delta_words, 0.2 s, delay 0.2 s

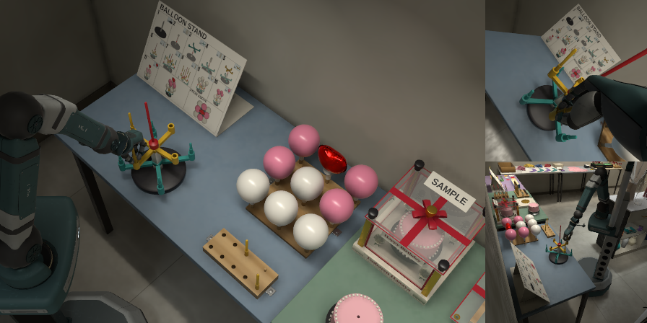R -316 1421 1023, 0 100 -5, 46 5 89, 7, tips 15 34 124, 21 56 124, 4 56 124. Base. Camera 1597, 1 82 58, 100 -1 0

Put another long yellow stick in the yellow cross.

R up 46 open 16t500493500i500509501m500510501
